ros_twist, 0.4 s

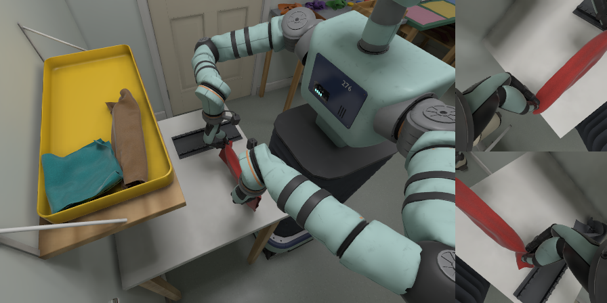R 392 -78 131, -59 6 -81, 81 4 -59, 0, tips 12 30 105, 17 42 105, 3 43 105. L 392 116 138, -59 -7 -80, -81 3 59, 0, tips 9 -34 104, 16 -36 103, 4 -43 106. Base. Camera 583 335 709, -26 -53 -80, -91 41 3

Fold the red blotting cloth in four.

right_twist: {linear: {x: 0.026, y: -0.001, z: -0.044}, angular: {x: 0.00, y: 0.00, z: 0.00}}
right_gripper: {position: 0.000}
right_thumb: {thumb_x: 0.000, thumb_y: 0.000, thumb_z: 0.000}
right_index: {index_x: 0.000, index_y: 0.000, index_z: 0.000}
right_middle: {middle_x: 0.000, middle_y: 0.000, middle_z: 0.000}
left_twist: {linear: {x: 0.024, y: -0.001, z: -0.046}, angular: {x: 0.00, y: 0.00, z: 0.00}}
left_gripper: {position: 0.000}
left_thumb: {thumb_x: 0.000, thumb_y: 0.000, thumb_z: 0.000}
left_index: {index_x: 0.000, index_y: 0.000, index_z: 0.000}
left_middle: {middle_x: 0.000, middle_y: 0.000, middle_z: 0.000}
cmd_vel: {linear: {x: 0.000, y: 0.000}, angular: {z: 0.000}}
